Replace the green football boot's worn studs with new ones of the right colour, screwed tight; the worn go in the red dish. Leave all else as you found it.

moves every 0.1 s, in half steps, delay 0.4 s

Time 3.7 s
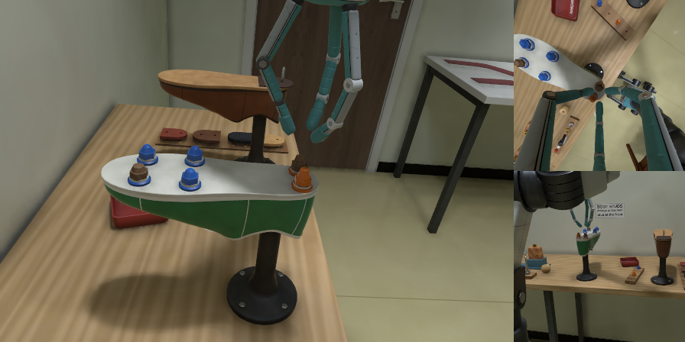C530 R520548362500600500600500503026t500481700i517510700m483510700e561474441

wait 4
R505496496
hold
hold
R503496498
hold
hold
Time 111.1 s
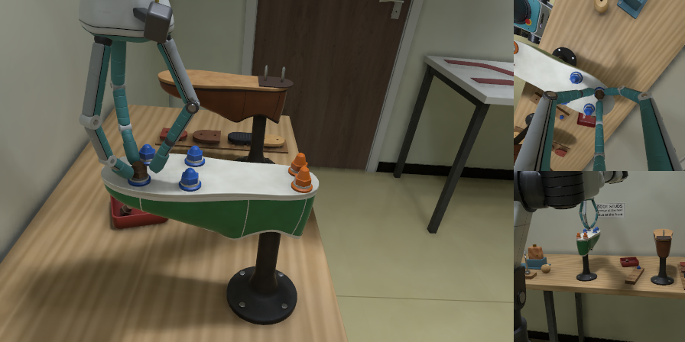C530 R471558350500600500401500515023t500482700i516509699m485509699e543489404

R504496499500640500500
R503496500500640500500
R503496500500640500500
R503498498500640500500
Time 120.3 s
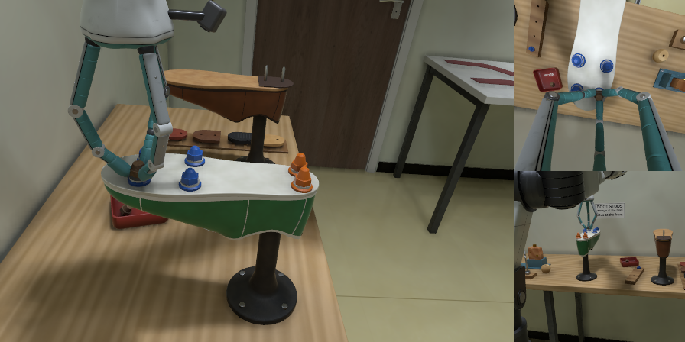C530 R471559350500600500472500404014t500486698i511506698m489507698e544485403

R503494498500364500500t500511496i489492495m513492495
R503494498500362500500t500513495i487491494m514491494
R503494498500362500500t500514495i485490493m515490493
R503494498500362500500t500513495
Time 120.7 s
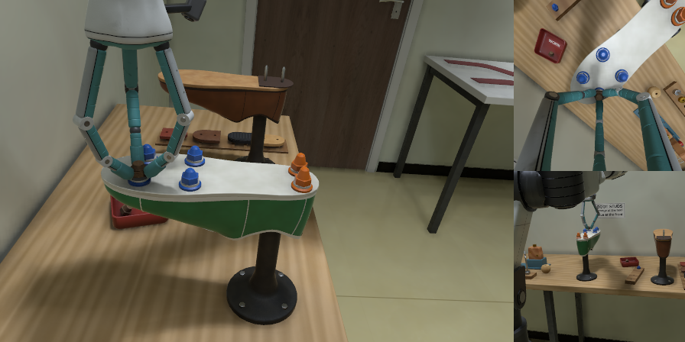C530 R471559350500600500549500413014t500486699i511506698m489507698e544485404

R503494498500362500500
R503494498500362500500
R503494498500362500500
R503494498500362500500
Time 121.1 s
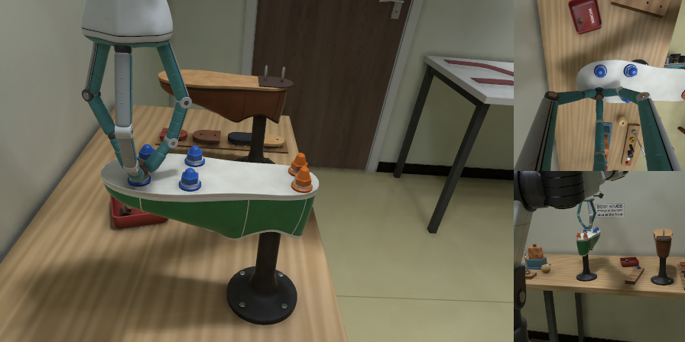C530 R471559350500600500594500467013t500487698i511506698m489507698e544486404

R503494498498362501500
R503494498498362501500
R505494496500364503500
R505494496501364502500
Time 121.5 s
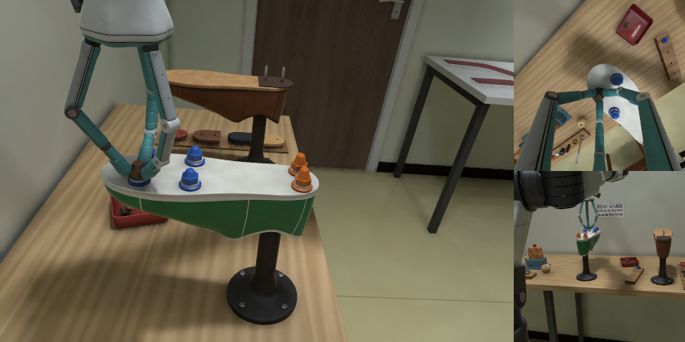C530 R471559350501600500583499555013t500487698i511506698m489507698e544488403

R505494496501362502500e498500494
R505494496500362500500
R505492496500362500500
R505492496500362500500
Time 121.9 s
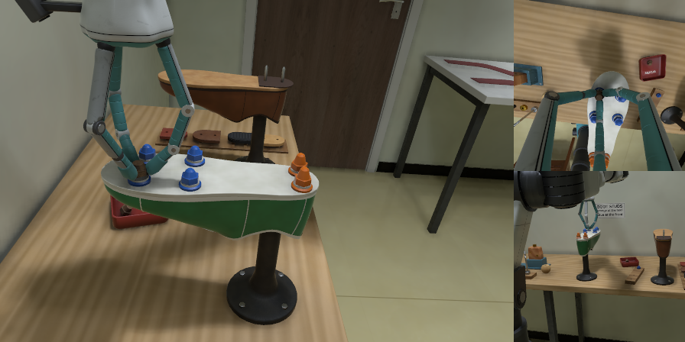C530 R471559350500600500517500599013t500487698i511507698m489507698e543489404

R505494496500362500500
R505494496500362500500
R504498499502370499500
R500498500502408499500
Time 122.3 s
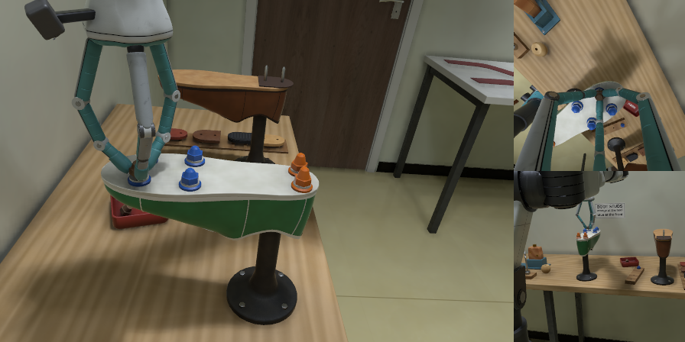C530 R471559350500600500448500585013t500487698i511507698m489507698e543488404

R503494500
R503492500500486500500t500512496i485489493m515488493
R503490500
hold
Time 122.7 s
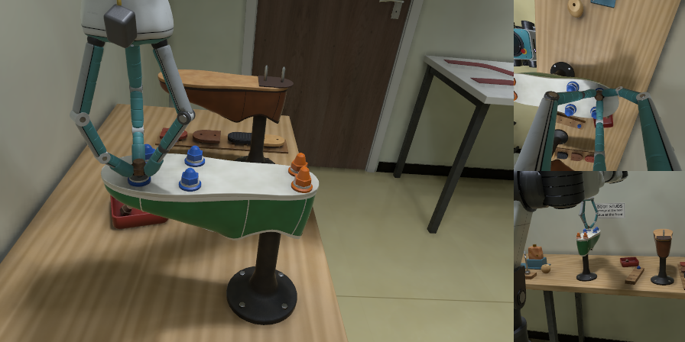C530 R472559350500600500402500522013t500487698i511506698m489507698e543489403

hold
R503496498
hold
hold
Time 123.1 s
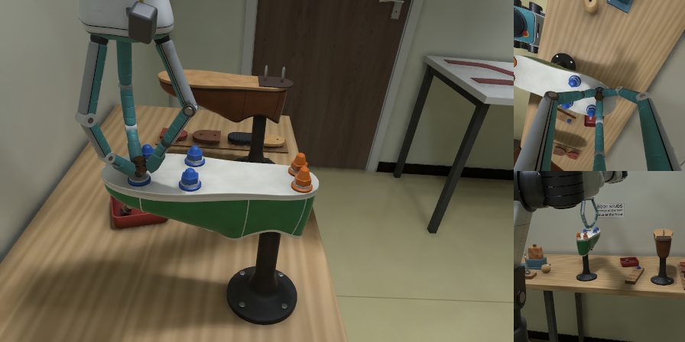C530 R471558350501600500400501510013t500486698i511506697m489506698e543489403

R504486499
R504474502
R502458513501508504500
R500450530501516509500
R494458559503526515500
R490474584505532516500
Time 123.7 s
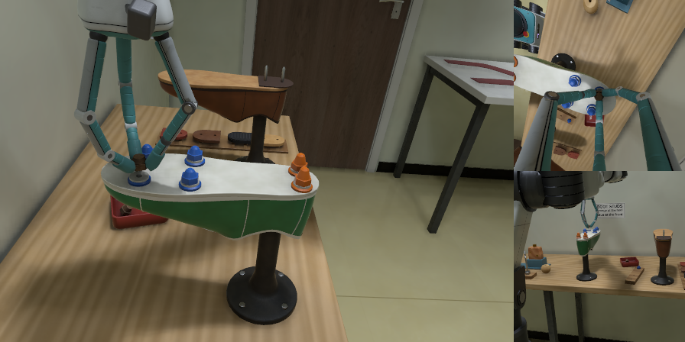C530 R471556350501600500400501510013t500486698i511506697m489506698e543488403

R487504604503538518500
R484524611503540520500e525500588
R484546611501540522500
R484554606501540522500
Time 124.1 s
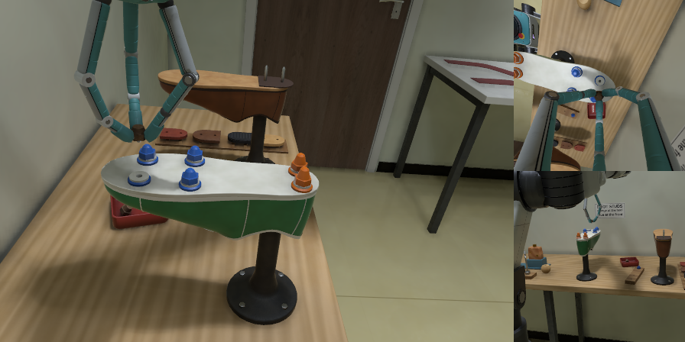C530 R470549359494600502403493522013t500486698i511506697m489506698e546484411

R484566601499540523500
R484574593498540521500
R485582588497540522500
R483586582495540524500
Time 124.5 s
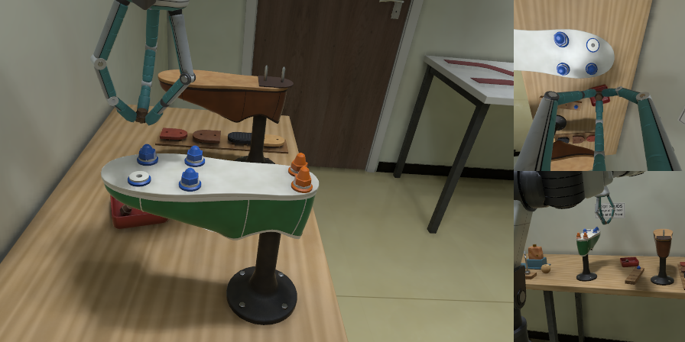C530 R466556379482598506412482545013t500486698i511506697m489506698e551485427

R483592575495538524500
R483594565493536525500
R485590548494532522500
R488582534493528520500
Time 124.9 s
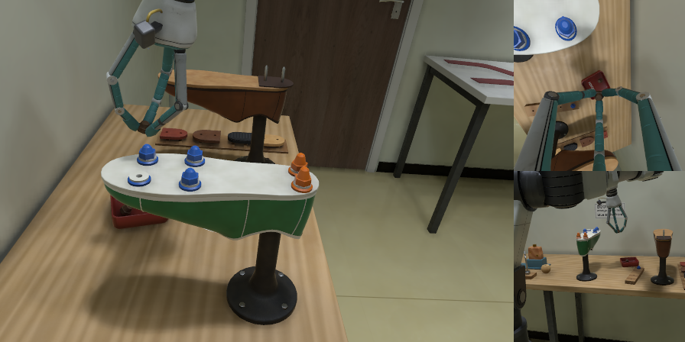C530 R462569395472595510429472565013t500486698i511506697m489506698e555491439

R491570521495524516500
R492556513495518514500
R495532504499512508500
hold
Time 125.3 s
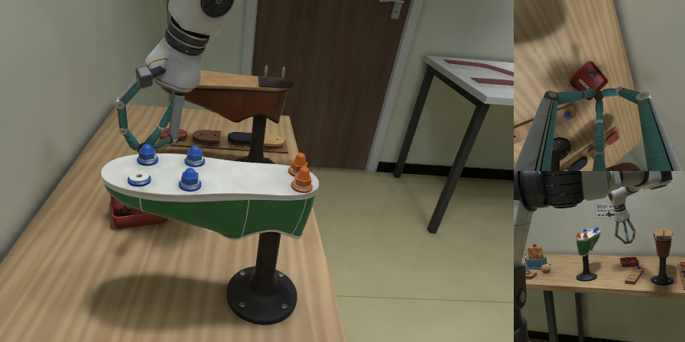C530 R458584404463592513446467577013t500486698i511506697m489506698e558496444

hold
R503498498
hold
R502500499
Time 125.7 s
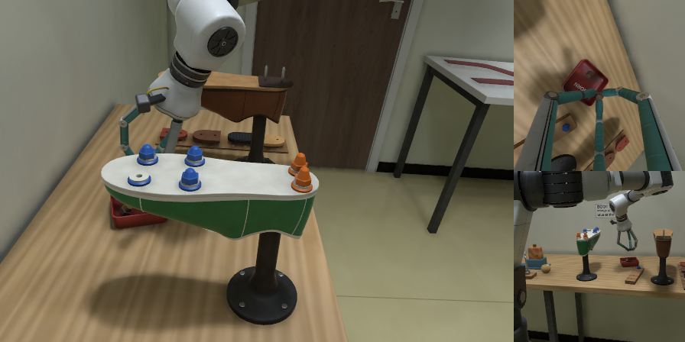C530 R456593407458589515457465583013t500486698i511506697m489506698e558501444

R498512501
R494528502
R490546503e491524484
R487558502i486489493m514488493e487530479
R488558504e486532478
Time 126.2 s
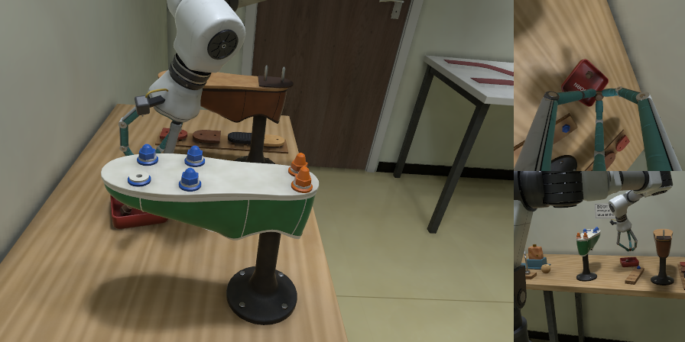C530 R456594407458589515457465583013t500486698i511506697m489506698e558502444

R492556503
R494544502
R498536501
R499526498
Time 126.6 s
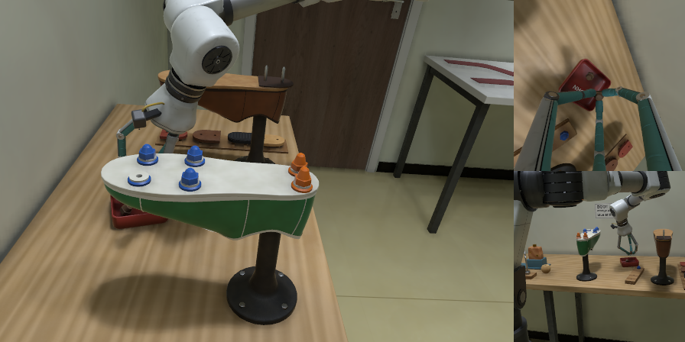C530 R454602408458589515457465583013t500486698i511505697m489506698e555506441

R500516497
R503508498
Rt500510497i489492495m511492495
Rt500503499i496497499m504497499
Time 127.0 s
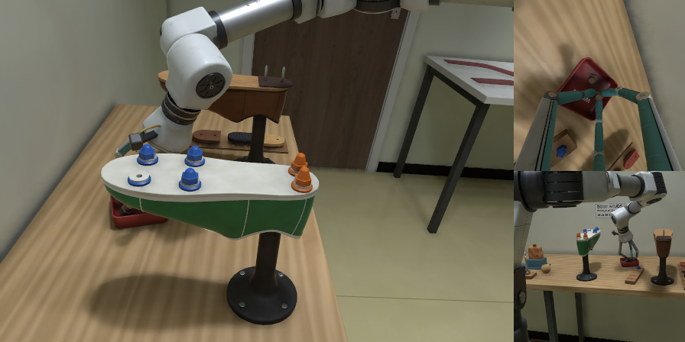C530 R452610408458589515457465583013t500486698i511505697m489506698e555509439

Rt500499500i501500500m499500500
Rt500499500i501501500m499501500
Rt500499500i501501500m498501500
hold
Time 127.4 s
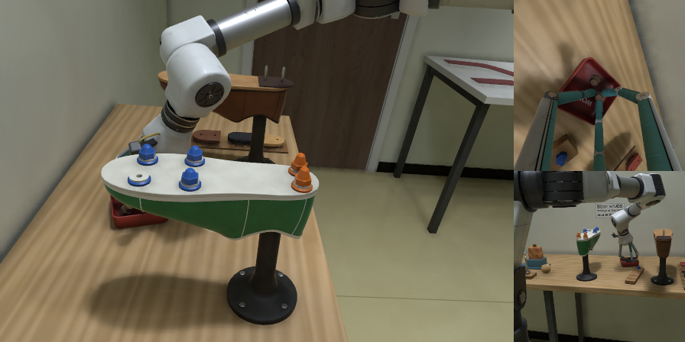C530 R452612408458589515457465583013t500486698i511505697m489506698e554510438

hold
hold
R505482496i501500500
R508466497t500499500i502502500m498501500
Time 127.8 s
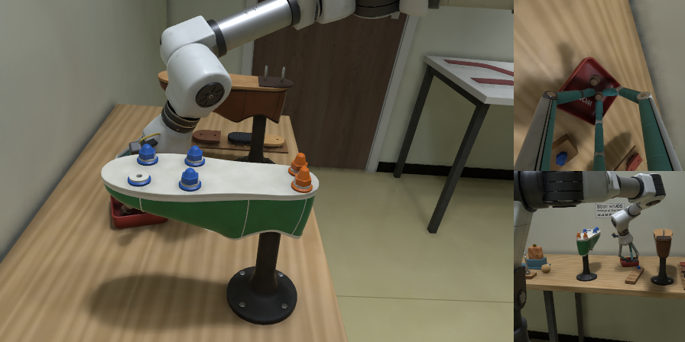C530 R452612408458589515457465583018t500483699i513506698m487507698e554510438

R511446495t500498501i503503502m497502501
R516438495499502498500t500498501i503503502
R526440501492510493500t500498501m498502501
R537454513486520488500t500499500i501501500
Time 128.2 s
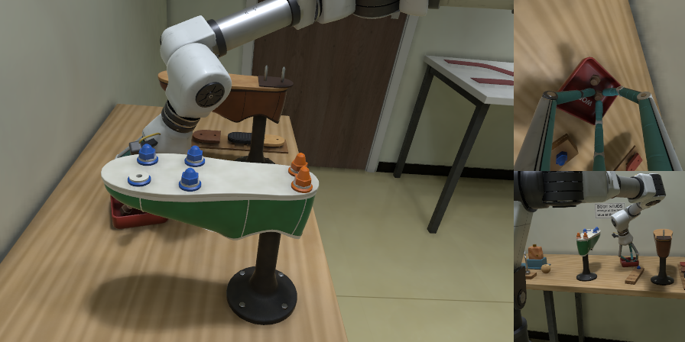C530 R452612408458589515457465583018t500483699i513506698m486507698e554510438

R545468521480528483500
R550480525479534481500
R552486527480534480500i501500500
R552490527482534479500
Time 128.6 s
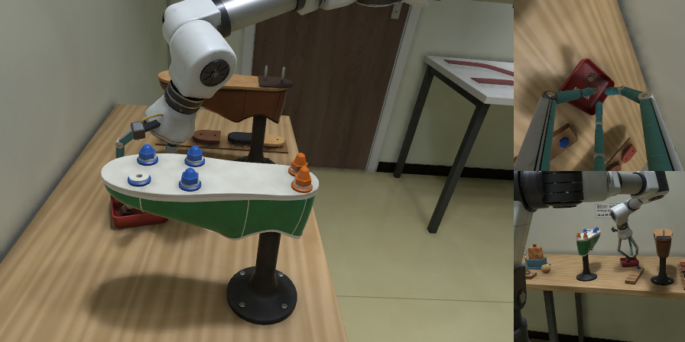C530 R455603408459590515458467584025t500481700i516509699m483509699e556506442

R553492528485534479500
R551494529485536479500
R551496529486536478500
R551496529486536478500
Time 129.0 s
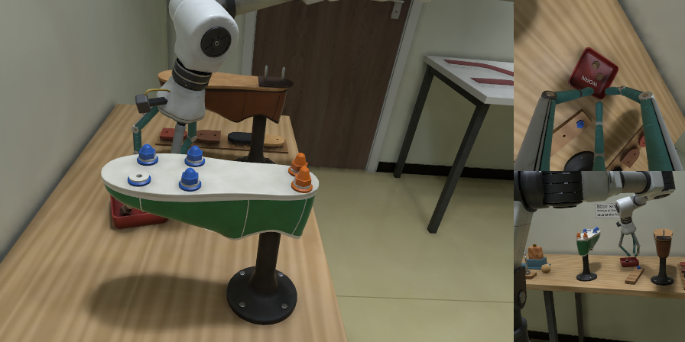C530 R464599412472596510474483595027t500480699i517510699m483510699e560504448

R549496526489534478500
R545496524490530480500
R536496518493524483500
R528498514493518488500
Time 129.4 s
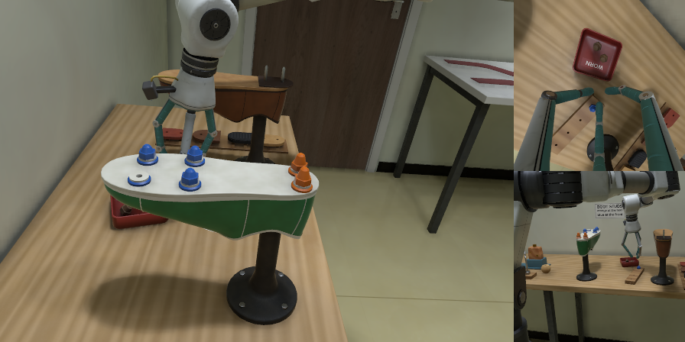C530 R474599417486599505493494600027t500480699i517510699m483510699e563505451

hold
hold
R504498499502502499500
hold
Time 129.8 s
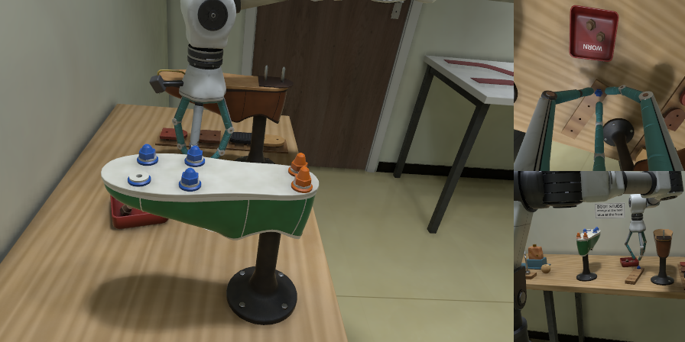C530 R482599421498600500510500600027t500480699i517510699m483510699e565506453

hold
R502496499
hold
hold
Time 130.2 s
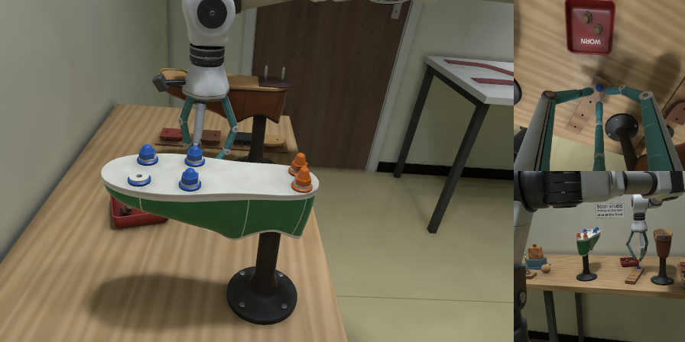C530 R483599422501600499513500599027t500480699i517510699m483510699e565506453

hold
R503512498
R502528496e493508490
R502540496501498502500e493516490
R500540497e493518490
R503536498
